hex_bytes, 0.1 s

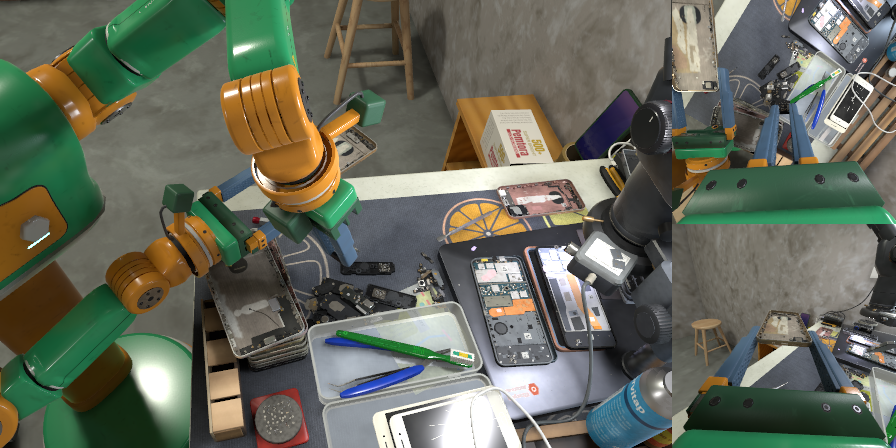R -35 504 448, 73 -1 68, 68 1 -73, 69. L 19 460 311, 25 96 14, 75 -10 -66, 14. Camera 640, 3 80 60, 100 -4 0

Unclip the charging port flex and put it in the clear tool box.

8008008008008008004357C684281B7C47D58D8DBE
